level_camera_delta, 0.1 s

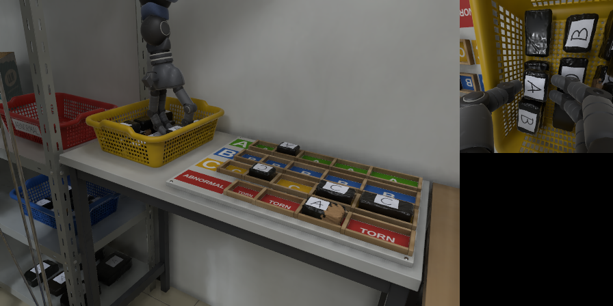R -135 340 962, 22 97 -13, -82 25 51, 49, tips 0 -37 177, 15 35 178, -15 35 178. Base. Camera 398, 2 39 92, 100 -5 0

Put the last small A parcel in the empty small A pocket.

R502499498504500507499t500499500i500500500m500500500 B500500500
